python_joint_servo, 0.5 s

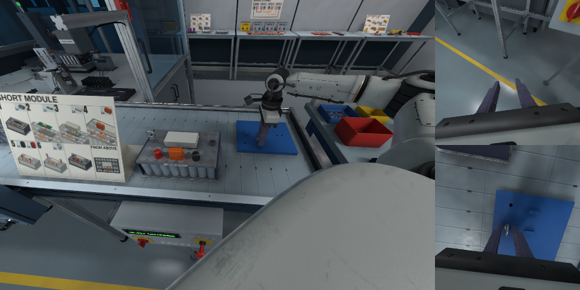R joints 96 82 -103 99 -90 83 -33, 404 -479 891, 0 0 -100, 76 -65 1, 31. L joints -38 55 -35 102 125 31 -70, 234 359 585, 64 0 -77, 0 -100 0, 44. Torso joints 359. Base. Head -36 45. Camera 136 -48 1330, 57 -42 -71, -59 -81 0
right.servo_j([1.682, 1.432, -1.799, 1.729, -1.579, 1.450, -0.574])
right.gripper.move(0.031)
left.servo_j([-0.660, 0.968, -0.619, 1.772, 2.180, 0.545, -1.220])
left.gripper.move(0.044)
torso.move(0.359)
base.move(0.000, 0.000, 0.000)
head.move(-0.630, 0.785)

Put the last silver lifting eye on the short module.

right.servo_j([1.681, 1.432, -1.799, 1.729, -1.580, 1.448, -0.573])
right.gripper.move(0.000)
